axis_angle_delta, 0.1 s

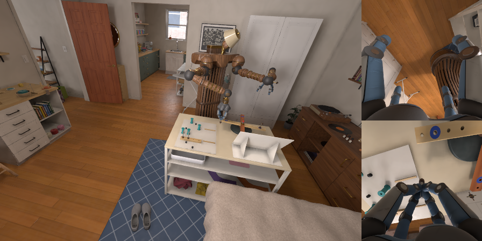R 582 -280 979, 0 -1 -100, 100 -6 0, 2, tips 0 -11 178, 11 0 178, 0 11 179, -11 0 179. L 251 664 1080, 0 0 -100, 95 -31 0, 195, tips 0 110 179, 110 0 179, 0 -110 179, -110 0 179. Base. Camera 1699 -1247 1790, -78 34 -53, 37 93 6

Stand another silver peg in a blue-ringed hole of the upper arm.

right position: -1.1 5.2 0.5; rotation: 0.86 0.49 0.15 0.3; gripper: 0.0; thumb: 0.0 1.1 -0.7; index: -1.7 0.0 -1.1; middle: 0.0 -1.7 -1.1; ring: 1.8 0.0 -1.1
left position: 0.0 0.0 0.0; rotation: -1.00 0.02 0.06 0.1
